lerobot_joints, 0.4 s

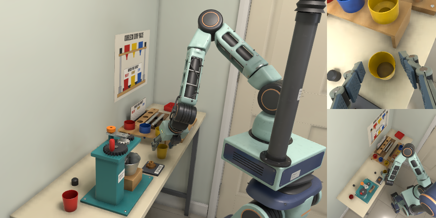R joints -8 52 46 138 -111 71 -20, 391 194 52, 62 -18 -77, -27 -96 0, 66. Torso joints 365. Camera -479 879 621, 74 -57 -34, -59 -81 7
{"j1.pos": -8.5, "j2.pos": 52.3, "j3.pos": 46.4, "j4.pos": 137.7, "j5.pos": -111.3, "j6.pos": 71.1, "j7.pos": -20.0, "grip.pos": 48, "t1.pos": 365.5}

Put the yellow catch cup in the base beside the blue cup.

{"j1.pos": -8.3, "j2.pos": 52.9, "j3.pos": 45.6, "j4.pos": 137.4, "j5.pos": -112.4, "j6.pos": 70.9, "j7.pos": -19.9, "grip.pos": 48, "t1.pos": 365.5}
